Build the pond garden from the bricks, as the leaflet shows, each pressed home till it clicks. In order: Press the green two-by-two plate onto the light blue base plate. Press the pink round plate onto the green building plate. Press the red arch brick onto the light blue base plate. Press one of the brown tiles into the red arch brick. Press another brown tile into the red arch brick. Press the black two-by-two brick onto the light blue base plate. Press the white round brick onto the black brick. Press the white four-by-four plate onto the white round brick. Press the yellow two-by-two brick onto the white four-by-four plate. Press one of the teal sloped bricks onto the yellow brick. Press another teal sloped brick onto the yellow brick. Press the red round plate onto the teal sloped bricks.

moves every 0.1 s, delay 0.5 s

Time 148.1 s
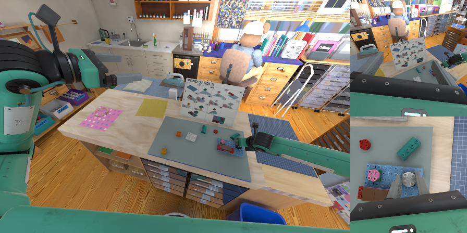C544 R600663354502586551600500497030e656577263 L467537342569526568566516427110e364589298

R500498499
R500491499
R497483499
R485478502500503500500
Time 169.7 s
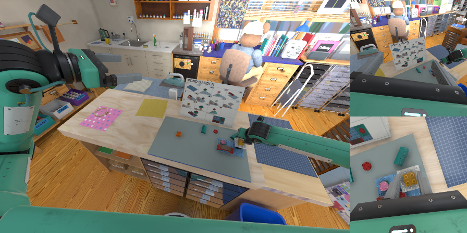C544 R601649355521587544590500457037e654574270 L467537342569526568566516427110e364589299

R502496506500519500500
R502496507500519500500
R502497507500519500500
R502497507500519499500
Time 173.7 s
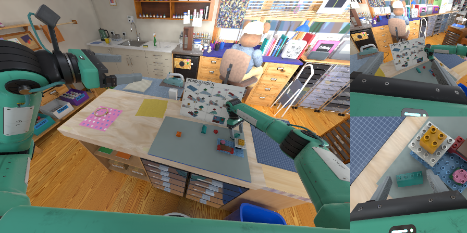C544 R605667372527586457416500445080e615594308 L466537342569526568566516427110e364589298

R500499499501500500460
R500499499501500500460
R501499498500500500460
R500499499500500500490
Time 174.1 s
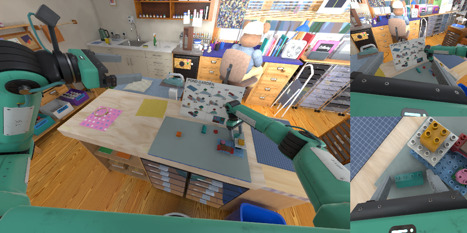C544 R605669372527586457416500445080e614596309 L467537342569526568566516427110e364589298

R500498499500500500490
R500492499500500500490
R500484498500499500500
R501475498500496500500
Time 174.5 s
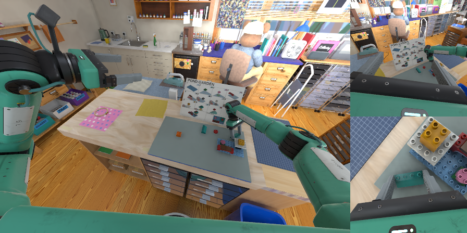C544 R605669372527587458416500445062e614596308 L467537342569526568566516427110e364589298

R501470497500493500500
R500469496500489500500
R499471494499485500500
R497475490499484500500
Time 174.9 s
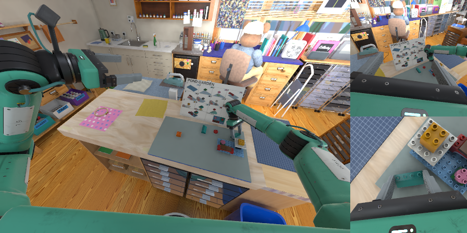C544 R605667372528586458416500445062e615595308 L467537342569526568566516427110e364589298

R496478486500484500500
R494483482500484500500
R493486479500483500500
R492491477500483500500
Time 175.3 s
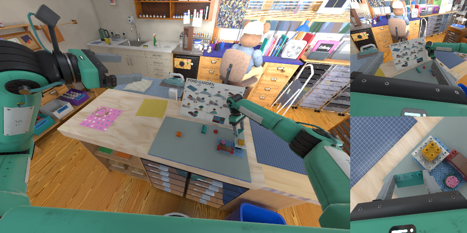C544 R605655371533587462424500435062e620590307 L467537342569526568566516427110e364589298

R491496477499484500500
R491500478499485500500
R492503481500487500500
R495505486500490500500
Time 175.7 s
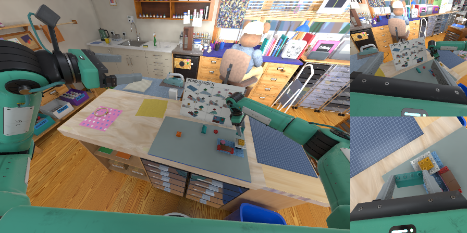C544 R603647365541587472443500418062e627586303 L467537342569526568566516427110e364589298

R497505492500494500500
R499503496500497500500
hold
hold
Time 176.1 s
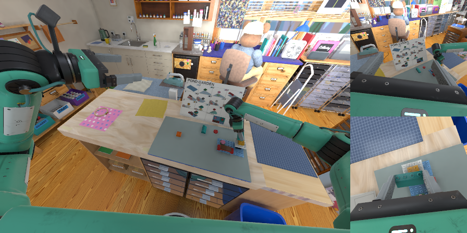C544 R599645356547586482464500407062e634585297 L467537342569526568566516427110e364589298

hold
R502502500500501500500
R503506501
R502507500
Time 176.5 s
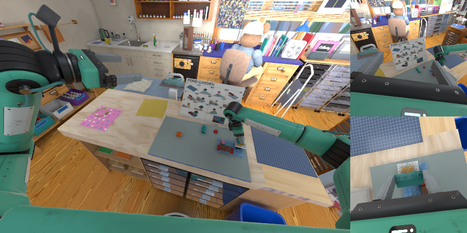C544 R598647353548586486472500404062e635585295 L467537342569526568566516427110e364589298

R501505499
R500505499
R500505499
R500506499
R500506499
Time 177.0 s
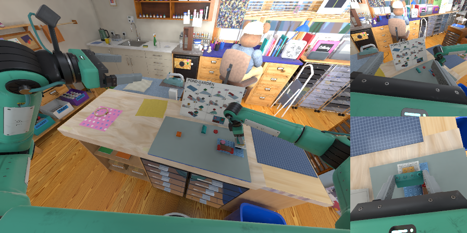C544 R599649354548586485471500404062e635586295 L467537342569526568566516427110e364589298

R500505499
R500504499
R500500499
R500496498
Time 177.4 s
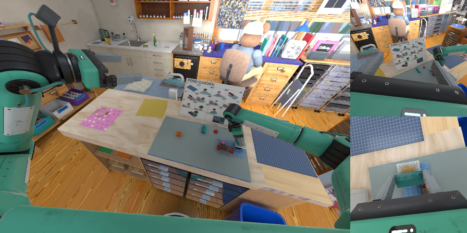C544 R599651354549586486471500404062e635587295 L467537342569526568566516427110e364589298

hold
R500496498
hold
hold
hold
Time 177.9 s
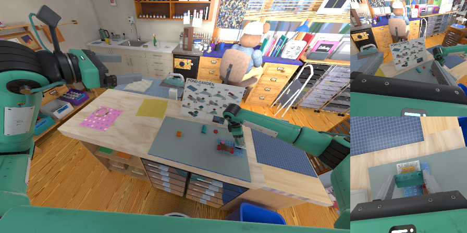C544 R599651354549586485471500404062e635587296 L467537342569526568566516427110e364589298

R500500500
R500501499500500500510
R500501499500500500507
hold
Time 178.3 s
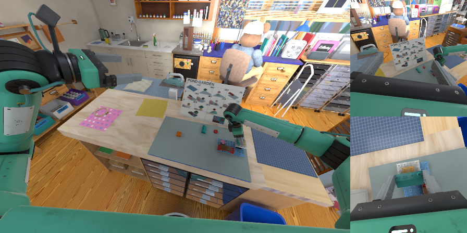C544 R599650354548586486471500404062e635586295 L467537342569526568566516427110e364589298

hold
hold
hold
R500498499
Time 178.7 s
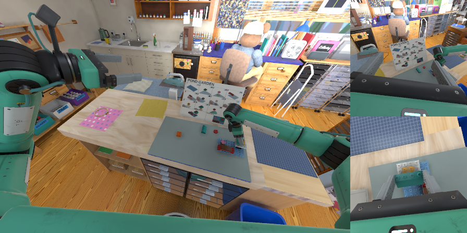C544 R599651354548586485471500404062e635587295 L467537342569526568566516427110e364589298

R500492498
R498485500
R486484509
R473487518500501500500e478492526
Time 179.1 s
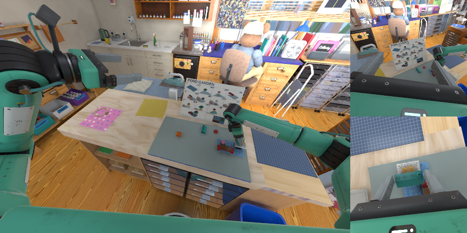C544 R599651354548586485471500404069e635587295 L467537342569526568566516427110e364589298

R464494525e468489535
R461500528500501500510e462495535
R459505529
R460507528
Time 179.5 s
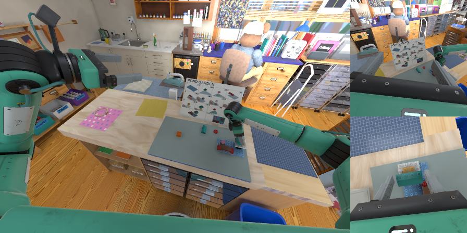C544 R598647355548586485471500404069e635586295 L467537342569526568566516427110e364589298

R461510527
R462512527501500499500
R462515526
R463518526500501500500
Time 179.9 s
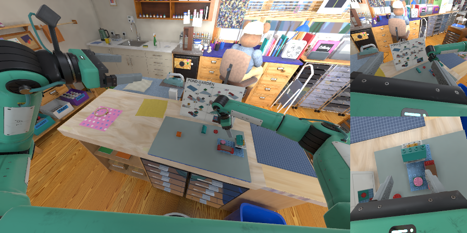C544 R583646366548586484469500405079e624583307 L467537342569526568566516427110e365589298

R469522523
R474524518
R485521510
R494515504
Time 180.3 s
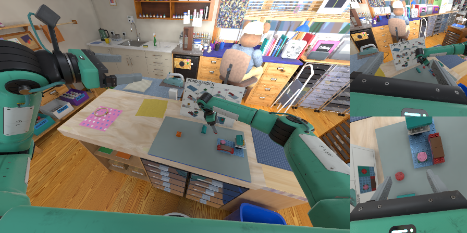C544 R566651378549586484469500405079e604586318 L467537342569526568566516427110e364589298

R500508500
hold
R501500499501500500500
hold
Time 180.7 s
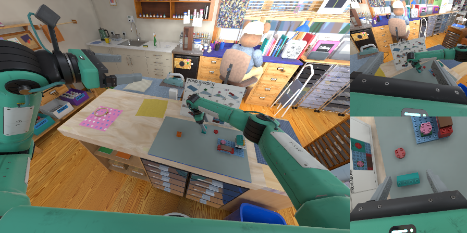C544 R553661387549586483468499405079e583589324 L467537342569526568566516427110e365589298

R501500499
R502503500500499500500
R504506501500498500500
R503509500
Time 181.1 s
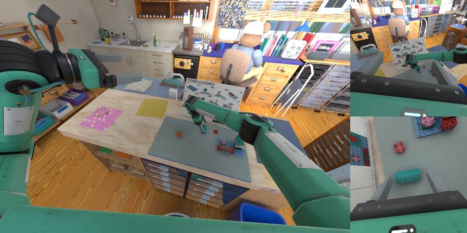C544 R552664388548586483468500405079e579591324 L467537342569526568566516427110e365589298

R502510499
R501508499
R501504499
hold
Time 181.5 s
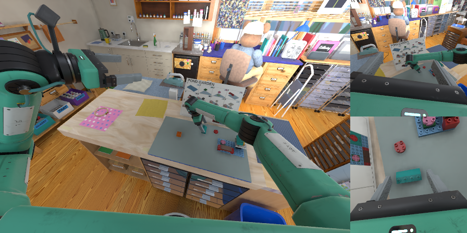C544 R552665388549586484469500405079e579591324 L467537342569526568566516427110e365589298

R501500498
R501499498500500500460
R501499499500500500460
R501499499500500501460
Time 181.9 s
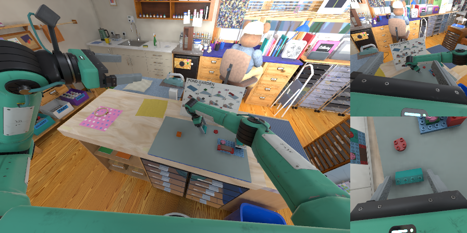C544 R553669389549586484470500405079e577593324 L467537342569526568566516427110e365589298

R501499499500500501490
R501498498500500500490
R501492498500500500490
R503484497
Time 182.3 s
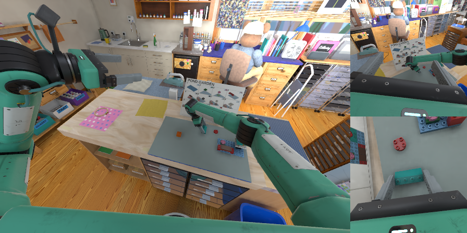C544 R553669389549586484470500405063e577593324 L467537342569526568566516427110e365589298

R509473493
R516465488
R524464482500500500500
R530468478
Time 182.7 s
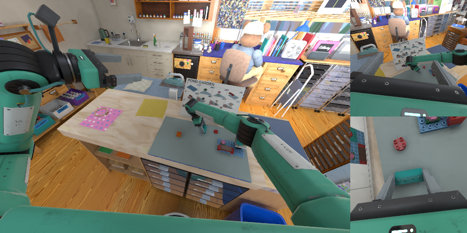C544 R553669389549586484470500405062e577593324 L467537342569526568566516427110e365589298

R535475475
R537479474499500500500
R538482472e543484483
R539485471e541481482
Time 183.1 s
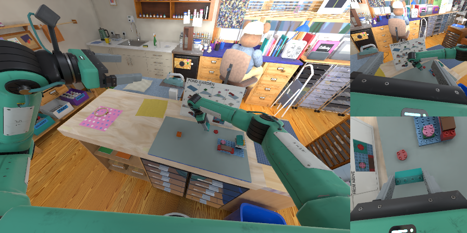C544 R557657386549586485470500405062e586589323 L467537342569526568566516427110e365589298

R540487471500500500500e540486478
R540490471e538490475
R541493470
R540495471499500500500
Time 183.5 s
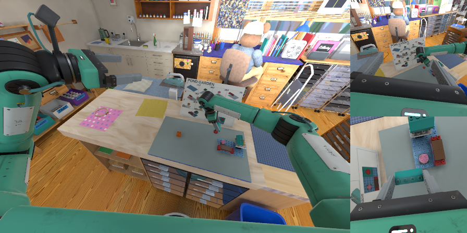C544 R571647376549586485471500404062e606584318 L467537342569526568566516427110e364589298

R538499473
R533503476
R523506482
R513507489500499499500
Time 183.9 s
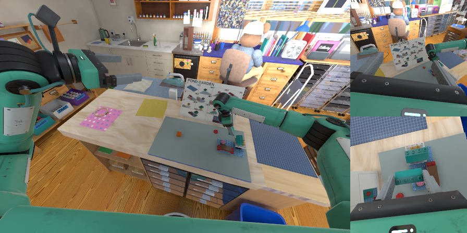C544 R588642364549586486471501404062e624578308 L467537342569526568566516427110e364589298

R505504495
R501500498500500500500
hold
R500499499
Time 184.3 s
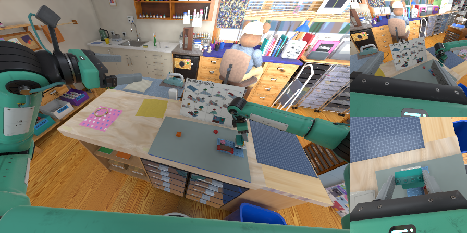C544 R603642353548586485471500404062e637576296 L466537342569526568566516427110e364589298

hold
R499501500
R499504500
R499508500
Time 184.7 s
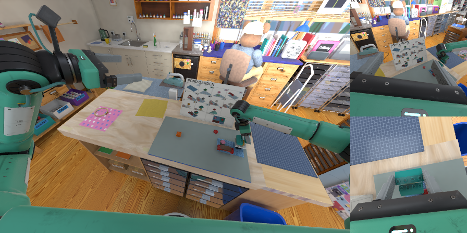C544 R605644352549586485472500404062e640576293 L467537342569526568566516427110e364589298

R499511500
R499511499
R499509499
R499506499
R500504499
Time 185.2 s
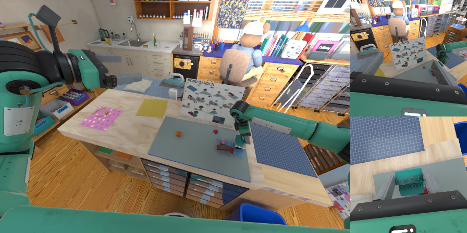C544 R605645352549586485471500404062e640577293 L467537342569526568566516427110e364589298

R500504499
R500505499
R500506499
R500506499
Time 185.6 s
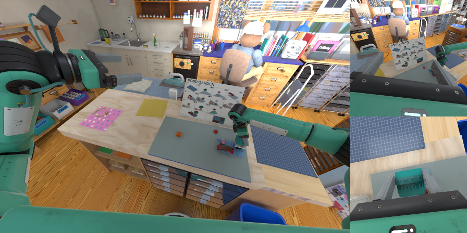C544 R605650352549586485471500404062e639579293 L467537342569526568566516427110e364589298

hold
R500505499
R500501499
R500497499
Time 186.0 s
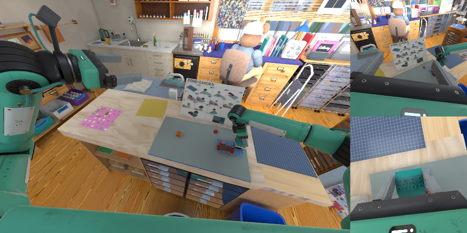C544 R605652353549586485471500404062e638579294 L467537342569526568566516427110e364589298

R500496499
hold
hold
hold
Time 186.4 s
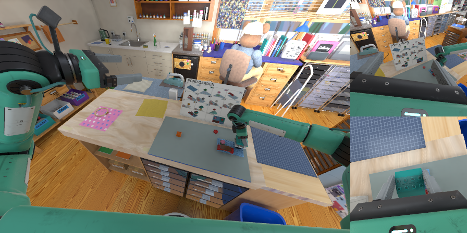C544 R605652353549586485471500404062e638580294 L467538342569526568566516427110e364590298

hold
R500499499
hold
R500500499
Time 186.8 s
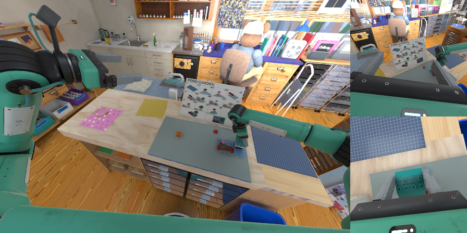C544 R605651352549586485472500404062e638579293 L467537342569526568566516427110e364589298

R500501499500500500510
R500501498500500500507
R499499498
R500492499
R499484500500499500500
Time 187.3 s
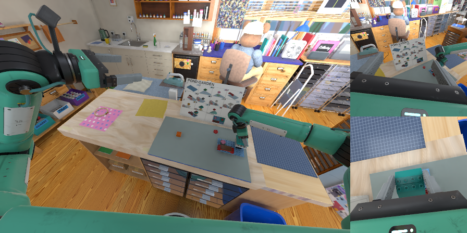C544 R605651352549586485472500404062e638579293 L466537342569526568566516427110e364589298

R497481503500493500500
R494483507500487500500
R490489511500483500500e496490508
R486495515500482500500e493494510
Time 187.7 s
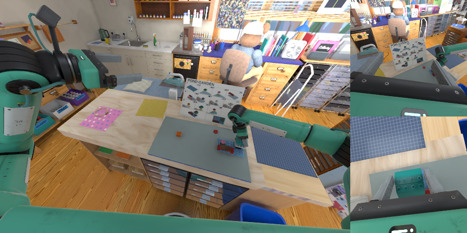C544 R605651352549586485472500404069e638579293 L467537342569526568566516427110e364589298

R485498517500482500500e491498511
R485501517500482500478e491500510
R486502516501482500500e492499509
R485503516501482500500
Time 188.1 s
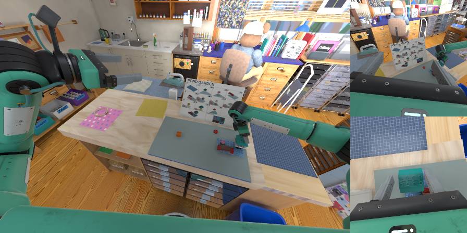C544 R603645354550586490481500402069e639577294 L467537342569526568566516427110e364589298

R485505516500481500500
R485506515500481500500
R485506515501482500500
R485507515501482500500
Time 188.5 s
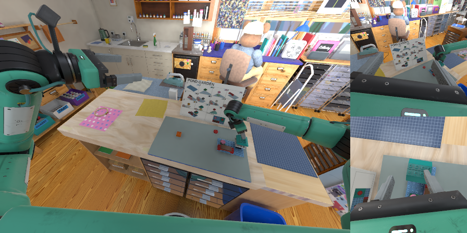C544 R597644361551586504508499400057e636575298 L467537342569526568566516427110e364589298

R485508515500482500500
R485508515500481500500
R486509514500481501500
R486510514500482501500
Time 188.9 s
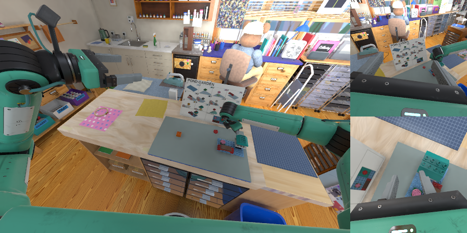C544 R591646368548586518535499406047e633575301 L467537342569526568566516427110e364589298

R486511513500482500500e494502505
R487512513501481500500e495502504
R487513512501481500500e496503503
R488515510500482501500e497504502
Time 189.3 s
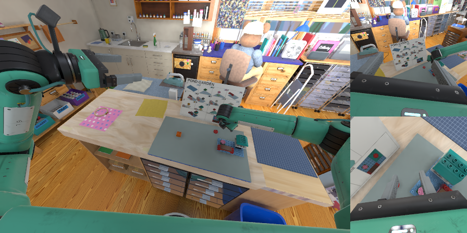C544 R584650375542586530559499419047e631576303 L467537342569526568566516427110e364589298

R491515508500483501500
R494514505501485500500
R496511502501489500500
R498507501500493500500
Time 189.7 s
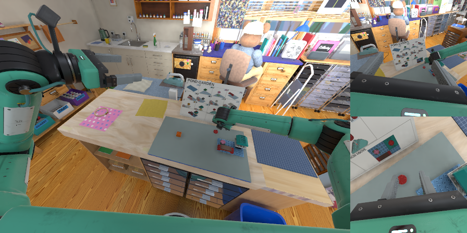C544 R578655382532586540579499439047e629576304 L467537342569526568566516427110e364589298

R500503500500496500500
hold
hold
hold
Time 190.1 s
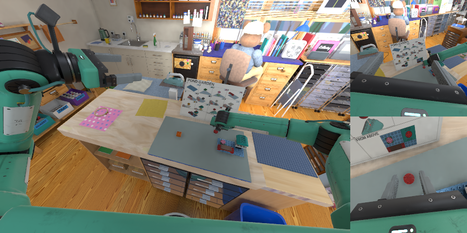C544 R574662385520586547592500460047e629578304 L467537342569526568566516427110e364589298

R499505499500499500500
R499511500
R500515500500499500500
R500513500
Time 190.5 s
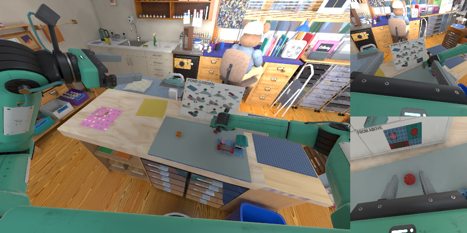C544 R573664386517586548594500467047e629579304 L467537342569526568566516427110e364589298

R501510499
R500506498
hold
hold
